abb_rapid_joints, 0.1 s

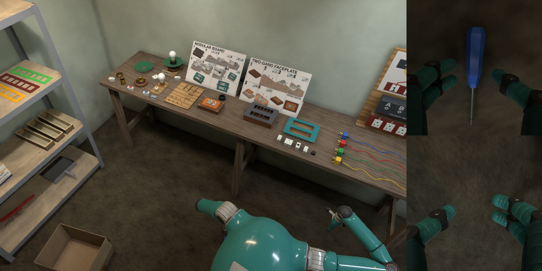R joints 72 96 -7 136 92 -95 83, 479 -291 583, 21 -1 -98, 92 -34 20, 46, tips 0 -32 146, 12 31 146, -12 30 146. L joints 52 54 -61 86 35 -47 -58, 353 281 52, 0 -2 -100, 42 91 -2, 44, tips 0 31 145, 12 -30 147, -12 -30 146. Torso joints 65. Base. Camera -560 -48 2171, 58 36 -73, 52 -85 0
T_ROB_R: MoveAbsJ [71.9,96.1,-7.4,135.8,91.7,-95.4,82.5], vmax, fine, tool0;
T_ROB_R: g_MoveTo 45.6;
T_ROB_R: Set_thumb [0.0,-32.2,145.8];
T_ROB_R: Set_index [11.5,30.5,146.3];
T_ROB_R: Set_middle [-11.5,30.5,146.3];
T_ROB_L: MoveAbsJ [51.7,53.7,-60.6,85.6,35.5,-47.3,-57.6], vmax, fine, tool0;
T_ROB_L: g_MoveTo 43.9;
T_ROB_L: Set_thumb [0.0,30.9,145.4];
T_ROB_L: Set_index [11.5,-30.3,146.7];
T_ROB_L: Set_middle [-11.5,-29.8,146.4];
Set_torso [65.0];
Set_base [0.0,0.0,0.0];

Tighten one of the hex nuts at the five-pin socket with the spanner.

T_ROB_R: MoveAbsJ [71.7,96.3,-7.2,135.9,91.8,-95.3,82.7], vmax, fine, tool0;
T_ROB_R: g_MoveTo 45.9;
T_ROB_R: Set_thumb [0.0,-32.3,145.8];
T_ROB_R: Set_index [11.5,31.1,146.2];
T_ROB_R: Set_middle [-11.5,31.1,146.1];
T_ROB_L: MoveAbsJ [52.4,51.0,-61.3,80.3,35.7,-44.9,-59.3], vmax, fine, tool0;
T_ROB_L: g_MoveTo 43.3;
T_ROB_L: Set_thumb [0.0,30.6,145.4];
T_ROB_L: Set_index [11.5,-30.5,146.1];
T_ROB_L: Set_middle [-11.5,-29.4,146.4];
Set_base [-0.1,0.2,0.0];
